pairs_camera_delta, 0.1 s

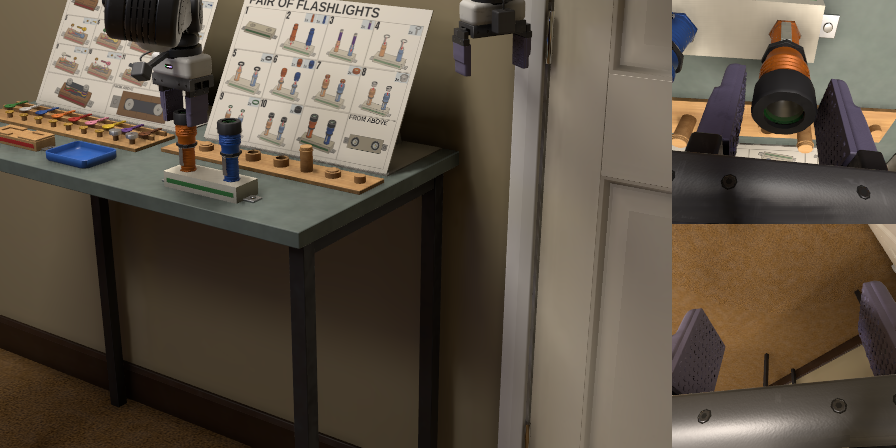R 255 -263 1801, 4 93 37, 94 -17 31, 94. L -252 -182 1839, 2 94 35, -74 -22 63, 49. Base. Camera 609, -1 -93 -36

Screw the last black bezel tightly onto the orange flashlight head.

L: position x=+0 y=+0 z=+0 rotation rx=+0.0 ry=+0.1 rz=+0.0 grip=-40 | base forward=+0 left=+0 turn_left=+0.0
